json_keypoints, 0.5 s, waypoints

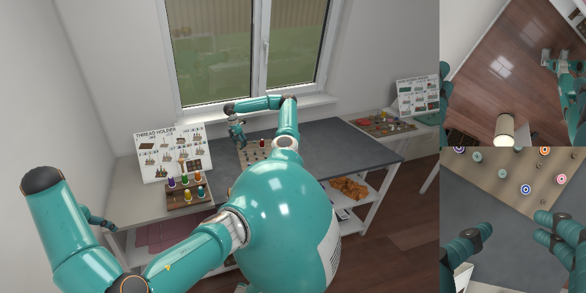R 400 -397 166, -16 -13 -98, -96 24 12, 44, tips 0 -31 145, 12 30 146, -12 30 147. L 315 484 359, 0 0 -100, 0 -100 0, 126, tips 0 75 145, 12 -74 147, -12 -74 147. Base. Camera -195 528 892, 52 -65 -56, -80 -60 -6
{"right": {"points": [419.1, -381.4, 283.5, 430.5, -405.2, 162.2, 369.3, -389.7, 170.1], "thumb": [0.0, -30.7, 145.1], "index": [11.5, 30.1, 146.5], "middle": [-11.5, 29.9, 147.0]}, "left": {"points": [315.3, 484.1, 478.8, 315.4, 410.8, 359.0, 315.4, 556.9, 358.7], "thumb": [0.0, 75.1, 145.5], "index": [11.5, -74.1, 146.5], "middle": [-11.5, -74.1, 146.5]}, "base": [0.0, 0.0, 0.000]}

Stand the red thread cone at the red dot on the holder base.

{"right": {"points": [415.1, -565.2, 246.0, 410.5, -612.3, 131.2, 363.7, -569.4, 133.0], "thumb": [0.0, -30.8, 145.1], "index": [11.5, 30.2, 146.4], "middle": [-11.5, 30.0, 146.9]}, "left": {"points": [315.4, 484.0, 478.8, 315.4, 410.8, 358.9, 315.4, 556.9, 358.8]}, "base": [-0.1, -0.1, 0.000]}
